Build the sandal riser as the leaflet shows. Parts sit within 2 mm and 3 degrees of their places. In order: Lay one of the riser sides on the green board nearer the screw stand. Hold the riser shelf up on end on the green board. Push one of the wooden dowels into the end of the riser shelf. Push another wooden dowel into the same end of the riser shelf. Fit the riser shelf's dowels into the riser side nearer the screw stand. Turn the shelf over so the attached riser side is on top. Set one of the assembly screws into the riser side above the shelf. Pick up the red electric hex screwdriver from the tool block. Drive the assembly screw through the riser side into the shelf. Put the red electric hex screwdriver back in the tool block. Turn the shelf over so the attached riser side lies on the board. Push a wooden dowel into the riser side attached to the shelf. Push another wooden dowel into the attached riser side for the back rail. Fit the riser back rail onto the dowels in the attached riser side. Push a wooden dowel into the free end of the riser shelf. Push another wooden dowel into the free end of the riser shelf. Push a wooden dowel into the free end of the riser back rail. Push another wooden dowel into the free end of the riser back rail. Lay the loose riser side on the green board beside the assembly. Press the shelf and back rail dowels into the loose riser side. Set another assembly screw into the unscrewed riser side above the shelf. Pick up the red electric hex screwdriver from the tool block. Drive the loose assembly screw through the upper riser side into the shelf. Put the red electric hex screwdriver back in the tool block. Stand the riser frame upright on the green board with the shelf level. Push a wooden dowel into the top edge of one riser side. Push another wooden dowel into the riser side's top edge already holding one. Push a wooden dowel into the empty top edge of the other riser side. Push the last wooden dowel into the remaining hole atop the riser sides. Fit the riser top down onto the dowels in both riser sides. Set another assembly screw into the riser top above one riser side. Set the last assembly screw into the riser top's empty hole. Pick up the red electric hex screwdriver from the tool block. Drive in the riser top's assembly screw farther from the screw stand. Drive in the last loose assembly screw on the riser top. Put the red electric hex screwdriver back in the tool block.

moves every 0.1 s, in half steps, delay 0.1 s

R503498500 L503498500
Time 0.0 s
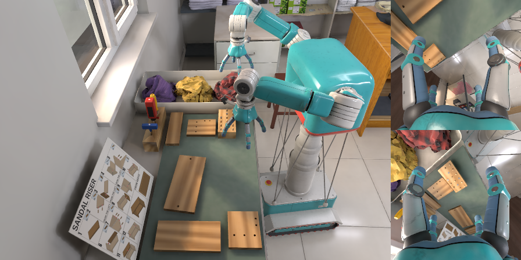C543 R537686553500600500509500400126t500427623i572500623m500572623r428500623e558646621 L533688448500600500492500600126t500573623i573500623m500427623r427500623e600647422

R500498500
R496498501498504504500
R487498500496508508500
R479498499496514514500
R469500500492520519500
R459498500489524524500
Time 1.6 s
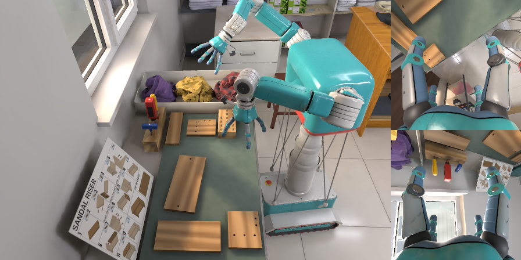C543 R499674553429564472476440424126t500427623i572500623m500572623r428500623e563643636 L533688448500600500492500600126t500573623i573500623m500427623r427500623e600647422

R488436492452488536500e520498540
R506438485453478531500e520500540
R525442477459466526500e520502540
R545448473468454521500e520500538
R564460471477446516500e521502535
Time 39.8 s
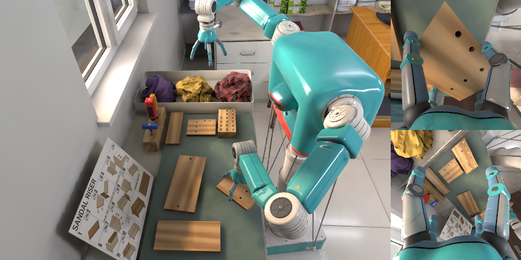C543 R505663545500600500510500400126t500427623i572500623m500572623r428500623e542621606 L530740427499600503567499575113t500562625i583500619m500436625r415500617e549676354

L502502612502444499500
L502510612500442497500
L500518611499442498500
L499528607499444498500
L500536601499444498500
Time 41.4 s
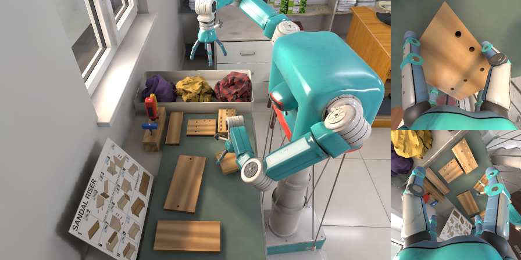C543 R505663545500600500510500400126t500427623i572500623m500572623r428500623e542621606 L529762481500600500470501595113t500562625i583500619m500436625r415500617e542703410

L502500499
L502506499
L501514502500498500500
L501516502
L501516502
L501514502
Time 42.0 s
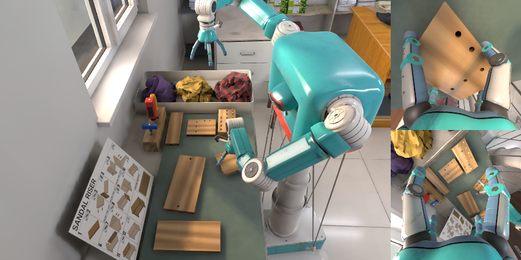C543 R505663545500600500510500400126t500427623i572500623m500572623r428500623e543621606 L529765481500600500469500595113t500562625i583500619m500436625r415500617e543704410

L503508500
L503502500
L502502499
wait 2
Lt500478501m500533501
Lt500499500m500500501
Lt500502500m500499500
Lt500503500m500498501
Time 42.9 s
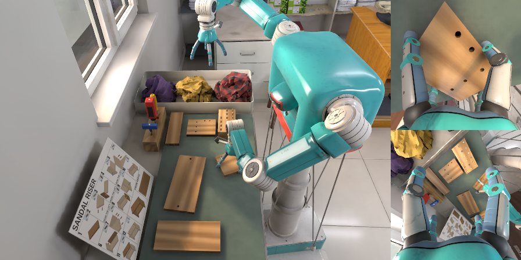C543 R505663545500600500510500400126t500427623i572500623m500572623r428500623e542621606 L529767481500600500470500595116t500563624i583500619m500434624r415500617e543705411

Lt500503500m500499501
Lt500508499i504500498m500498500r497500498
Lt500510498i507500495m500496499r495500496
Lt500509498m500495498r493500494
Lm500495498r493500495
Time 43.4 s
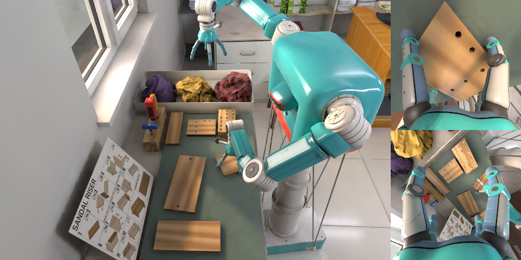C543 R505663545500600500510500400126t500427623i572500623m500572623r428500623e542621606 L529767481500600500470500595126t500573623i587500616m500431624r413500616e543705410

Lt500499500i509500492m500495498
hold
Lt500497501m500499500r496500496
Li505500495m500501501r496500497
L500494500i505500496m500502501
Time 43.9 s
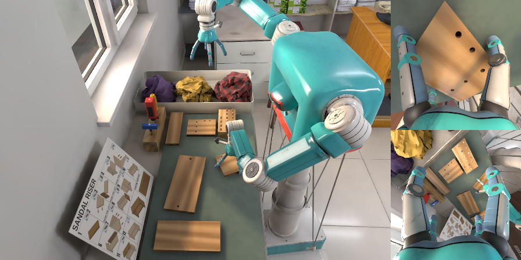C543 R505663545500600500510500400126t500427623i572500623m500572623r428500623e542621606 L529767481500600500470500595126t500574623i592500612m500425623r407500611e543705410

L500488500
L500478500
L501464502
L503448500
L503436500
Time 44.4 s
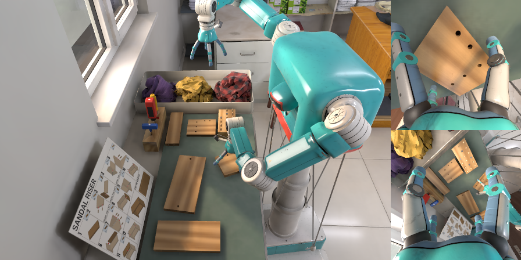C543 R505663545500600500510500400126t500427623i572500623m500572623r428500623e542621606 L529762481500600500470500595126t500573623i596500609m500427624r404500609e542704410

L500428500e486484496
L500426500
L500436500
L501454502
L501474502
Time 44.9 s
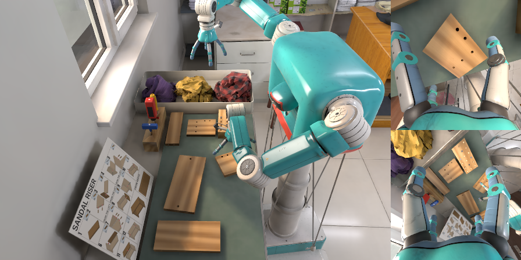C543 R505663545500600500510500400126t500427623i572500623m500572623r428500623e542621606 L529745481500600500470500595126t500573623i596500609m500427624r404500609e538699409

L503488500
hold
hold
Rt500504500i496500500m500496500r504500500 L490496485502502499500t500499500m500502500
Rt500512500i488500500m500488500r512500500 L478494464502506499500m500501500
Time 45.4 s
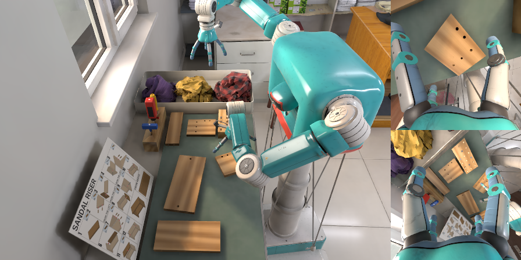C543 R505663545500600500510500400126t500427623i572500623m500572623r428500623e543621606 L529743481500600500470500595126t500573623i596500609m500427624r404500609e537697409

L460492435502508499500
Rt500510499i489500499m500489499r510500499 L446490412499512498500
Rt500507499i490500499m500490499r510500499 L437490394499514498500e500478412
Rt500506500i489500500m500489500r511500500 L434490388502512499500
Rt500505500i488500500m500488500r512500500 L436490387502512499500
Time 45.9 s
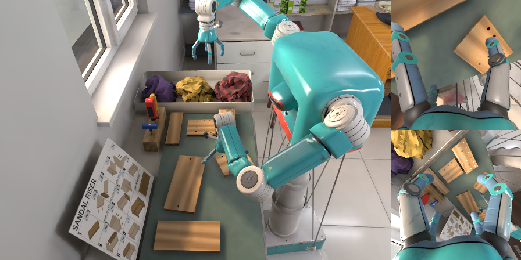C543 R505663545500600500510500400099t500443623i556500623m500556623r444500623e543621606 L515741459502600500479500598126t500572623i596500609m500429624r404500609e535693393

Rt500506500i487500500m500487500r513500500 L435490385500512500500
Rt500507500i488500500m500488500r512500500 L435492385500512500500
Rt500508500i488500500m500488500r512500500 L436496387500512500500
Rt500508500i488500500m500488500r512500500 L436500387498512501500
Rt500509500i488500500m500488500r512500500 L438504386498512501500
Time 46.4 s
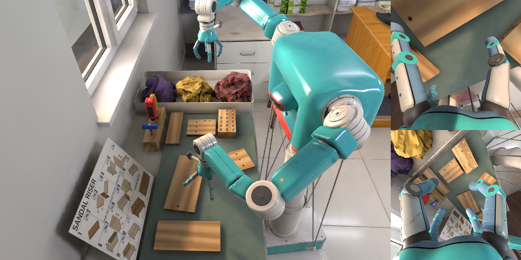C543 R505663545500600500510500400073t500452623i539500623m500539623r461500623e543621606 L497740429503600501490500600126t500572623i596500609m500429624r404500609e539684371

Rt500511500i488500500m500488500r512500500 L438512386498512501500
Rt500512500i488500500m500488500r512500500 L439518387500514503500
Rt500512500i488500500m500488500r512500500 L444528396500514503500
Rt500512500i489500500m500489500r512500500 L450536407500512503500
Rt500512500i494500500m500494500r506500500 L463534432498510501500
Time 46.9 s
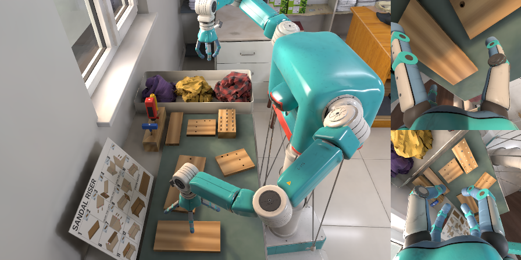C543 R505663545500600500510500400040t500469623i522500623m500522623r478500623e543621606 L480745400501600500502500600126t500572623i596500609m500429624r404500609e542679363

Rt500512500i495500500m500495500r505500500 L479524458498508501500
Rt500505499i494500498m500494498r506500498 L490510482
Rt500513494i478500488m500478488r522500488
Rt500504500i498500499m500498499r502500499
Rt500512495i485500492m500485492r514500492
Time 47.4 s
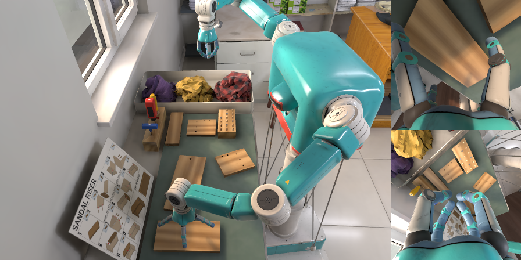C543 R505663545500600500510500400010t500485620i507500619m500508619r493500619e542621606 L476750392501600500506500600126t500572623i596500609m500429624r404500609e541680365

Rt500496503i509500504m500508504r491500504 L503498500
Rt500502499i497500499m500496499r503500499
Rt500495503i509500504m500508503r491500504 L503502500
Rt500498502m500506502 L500510500
L502524499
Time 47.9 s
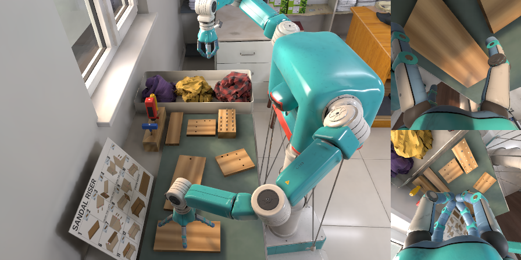C543 R505663545500600500510500400011t500486622i511500621m500511621r489500621e542621606 L476751392500600500506500600126t500572623i596500609m500429624r404500609e541680365

L502538499
L504546499500502500500
L503546500
L502540499
L502532499
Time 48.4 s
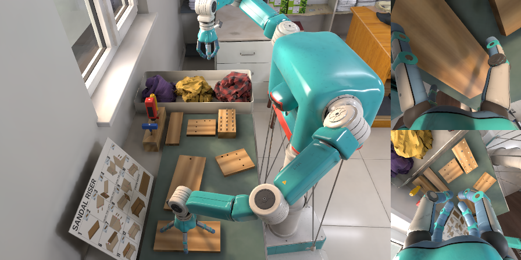C543 R505663545500600500510500400018t500484623i515500623m500515623r484500623e542621606 L476762392501600500507500600126t500572623i596500609m500429624r404500609e541685369

L503522500
L503512500
L500504500
L500500500
Li499500501
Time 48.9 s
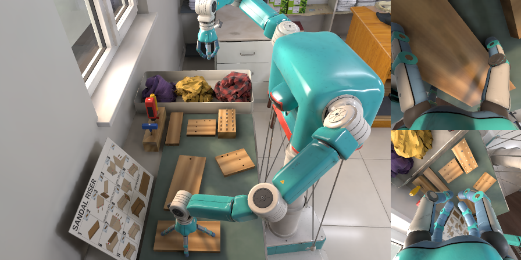C543 R505663545500600500510500400018t500484623i515500623m500516623r484500623e542621606 L476767391500600500507500600126t500572623i596500609m500429624r404500609e541687371

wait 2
Lt500492500i500500499m500507500
Lt500491502m500506502
Lt500483504i498500501m500525505r503500502
Lt500469502i497500503m500547499r505500504
L502498499500500500500t500456498i495500504m500563489r505500504
Lt500457497i493500505r505500504
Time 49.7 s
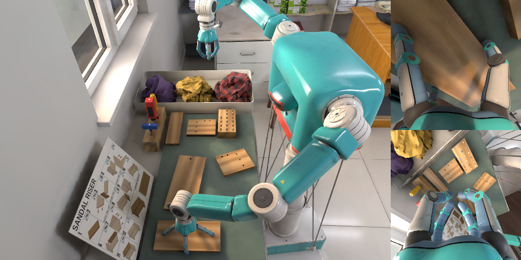C543 R505663545500600500510500400018t500484623i515500623m500516623r484500623e542621606 L476767391500600500507500600115t500565625i594500611m500437626r406500610e541687371

Lt500457496m500561488r505500504
Lt500457496i495500504
Li495500504r505500504
hold
hold
L502494499
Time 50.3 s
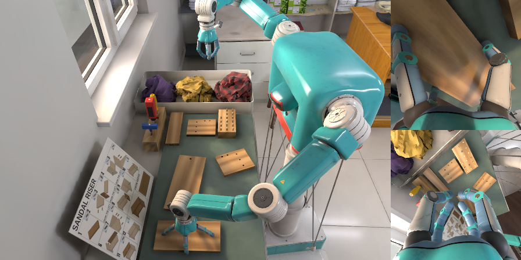C543 R505663545500600500510500400018t500484623i515500623m500516623r484500623e542621606 L476767392500600500507500600113t500564624i593500611m500437626r407500611e541687371

L502486499
L502472499e505496491
L501458502
L508448506
L514444511
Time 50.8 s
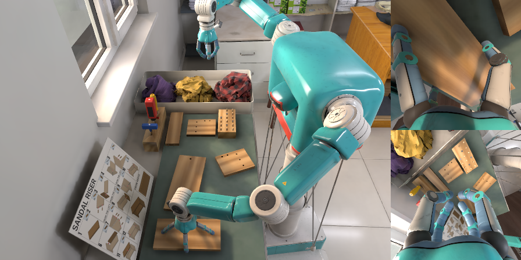C543 R505663545500600500510500400018t500484623i515500623m500516623r484500623e542620606 L476761391500600500507500600113t500564624i593500611m500437626r407500611e542686369

L526444520
L537446526
L542448530
L540452530
L531464522
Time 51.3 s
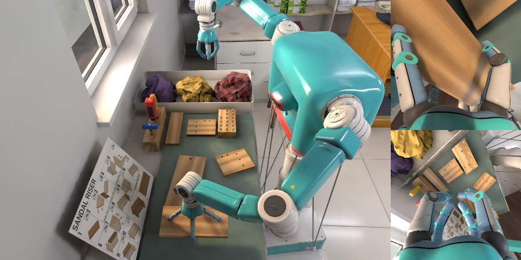C543 R505663545500600500510500400018t500484623i515500623m500516623r484500623e542621606 L484748397500600500507500600113t500564624i593500611m500437626r407500611e545681361

L521476514
hold
L504494502
hold
hold
B500500496
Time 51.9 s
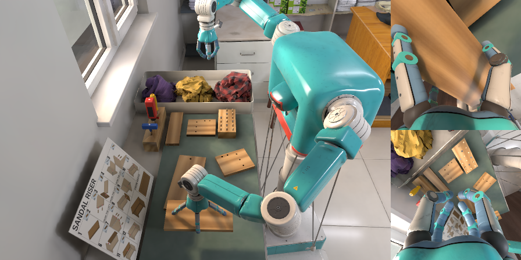C543 R505663545500600500510500400018t500484623i515500623m500516623r484500623e542621606 L488745400500600500507500600113t500564624i593500611m500437626r407500611e547680358

B500500483
L501494502 B500500464
R505496503 B500499448
L501494504 B500497440
B500496439
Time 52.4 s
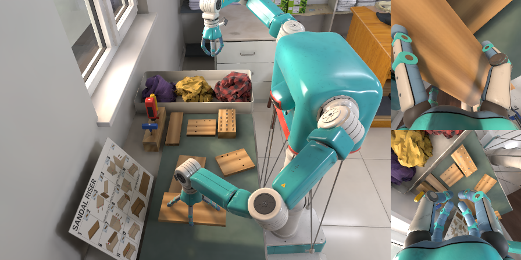C543 R512663552500600500501500400018t500484623i515500623m500516623r484500623e554620610 L482744409500600500516500599113t500564624i593500611m500437626r407500611e536680363

R500500500 B500494443
R503498500 B500492456
B500490474
R499498498
R499496496 L502496496
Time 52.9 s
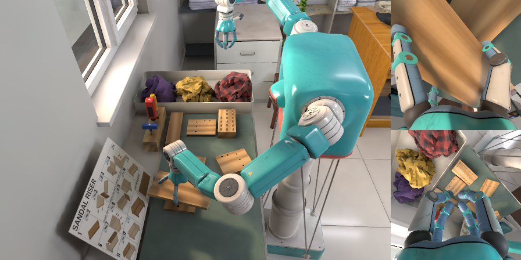C543 R525663566500600500483500401018t500484623i515500623m500516623r484500623e578621614 L471744430500600499533500594113t500564624i593500611m500437626r407500611e516680375

hold
hold
hold
hold
R503498500
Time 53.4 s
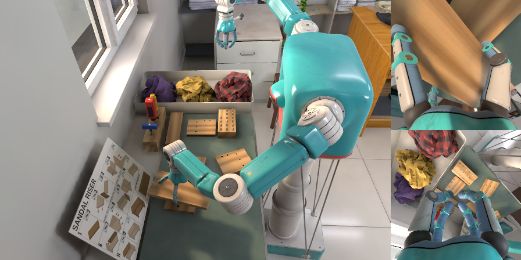C543 R525663566500600500483500401018t500484623i515500623m500516623r484500623e578620614 L471745430500600500533500594113t500564624i593500611m500437626r407500611e516680374

hold
L503494500
hold
L504494502502498499500 B500500500
L510490510505494496500
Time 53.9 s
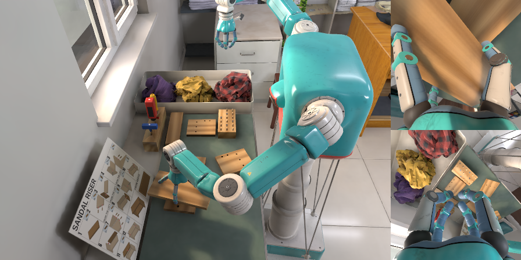C543 R526663566500600500483500401018t500484623i515500623m500516623r484500623e578621614 L471745430500600500533500594113t500564624i593500611m500437626r407500611e516680374

L522482521511486491500
L535476533517478483500
L544472544524472478500
L549468550527468476500
L549466553528466474500
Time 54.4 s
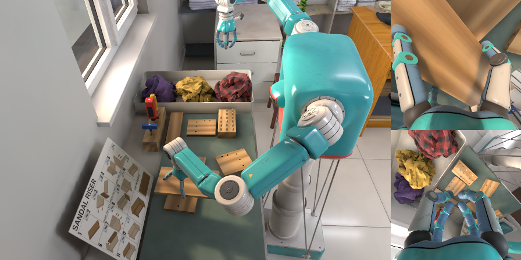C543 R526663566500600500483500401018t500484623i515500623m500516623r484500623e579621614 L478741437511599513518486597113t500564624i593500611m500437626r407500611e518681374

L550466555528468474500
L548468556528468474500
L546468556528468474500
L543468555530468473500
L543470555528468472500
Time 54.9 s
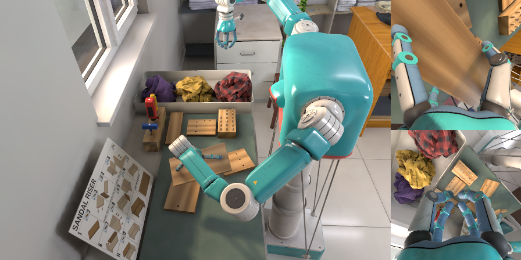C543 R526663566500600500483500401018t500484623i515500623m500516623r484500623e578621614 L491733453525587543481461590113t500563624i593500611m500437626r407500611e522687372

L541472557528470472500
L542472558530470473500
L541474560528470472500
L540476558528470472500
L538478559528470472500
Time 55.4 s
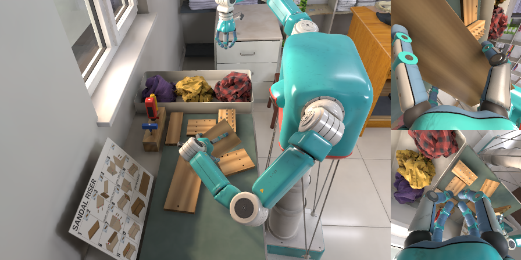C543 R526663566500600500483500401018t500484623i515500623m500516623r484500623e578621614 L502725469529564571446450568113t500563624i593500611m500437625r407500611e529697372

L537482558527470470500
L537486558526470468500
L537490558526472468500e554556525
L538494556526472468500e559558532
L537500558526470468500e562554532
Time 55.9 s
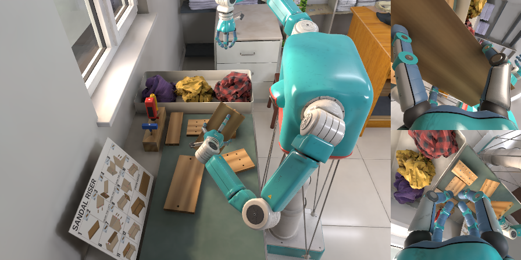C543 R526663566500600500483500401018t500484623i515500623m500516623r484500623e578620614 L512721485521536591417457537113t500563624i593500611m500437625r407500611e540710377

L537508555526470468500
L536514553525472467500
L535520549522472467500
L534528547520472468500
L530534540518476472500
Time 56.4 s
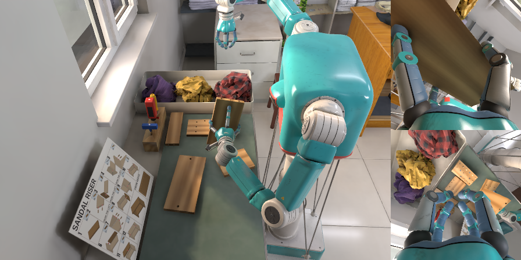C543 R526663566500600500483500401018t500484623i515500623m500516623r484500623e578621614 L520724500502511599402482504113t500563624i593500611m500437625r407500611e559723386

L523536528514482479500
L517534517509488485500
L509526508
L503514500502498499500
L502504499
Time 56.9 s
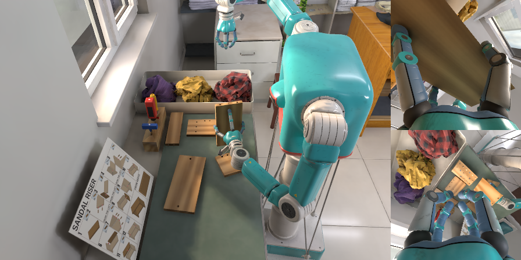C543 R526663566500600500483500401018t500484623i515500623m500516623r484500623e578621614 L525733507488500599401500488113t500563624i593500611m500437625r407500611e574729395

hold
hold
hold
L499500498
L499506498
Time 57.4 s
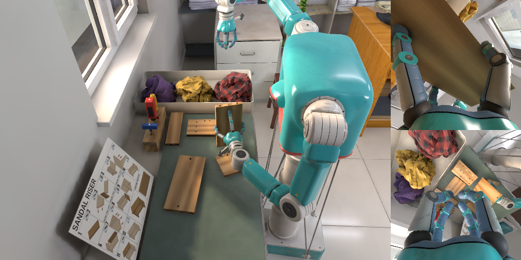C543 R526663566500600500483500401018t500484623i515500623m500516623r484500623e578621614 L525734507488500599401500488113t500563624i593500611m500437625r407500611e575729396

L500512497
L502516499
L500516500
L500514500500502500500
L502510499
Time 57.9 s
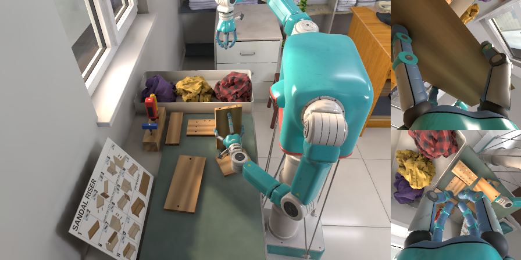C543 R526663566500600500483500401018t500484623i515500623m500516623r484500623e578621614 L524738507488500599401500488113t500563624i593500611m500437625r407500611e576729397

L502506499
hold
hold
hold
hold
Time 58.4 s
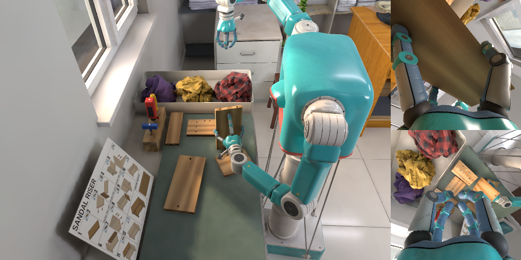C543 R526663566500600500483500401018t500484623i515500623m500516623r484500623e578621614 L524738507489500599401499489113t500563624i593500611m500437625r407500611e576729398

hold
hold
hold
Lt500457496m500560488r505500504
hold
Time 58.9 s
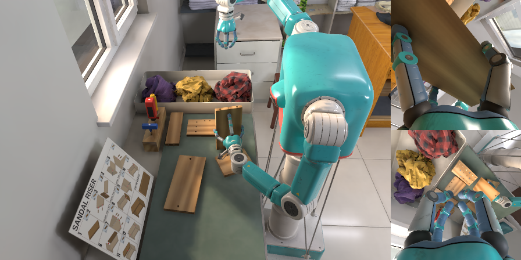C543 R526663566500600500483500401018t500484623i515500623m500516623r484500623e578621614 L524738507489500599401499489113t500563624i593500611m500437625r407500611e576729398

hold
L502506499
hold
hold
hold
